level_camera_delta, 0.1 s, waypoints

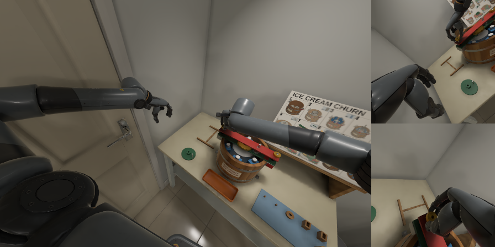R 219 481 511, 0 100 0, 8 0 100, 22, tips 16 27 123, 25 65 125, 6 66 124, -13 42 57. L -119 416 505, 1 100 0, -71 1 -70, 56, tips 17 -10 124, 27 -83 125, 6 -83 125, -13 -40 67. Base. Camera 739, 0 67 74, 100 0 0

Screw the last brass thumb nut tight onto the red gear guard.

R501508500500500500486t502515496i499491498m500494498r500500500 L500500500500500500501t500500500i501499500m500500500r500500500 B500500500
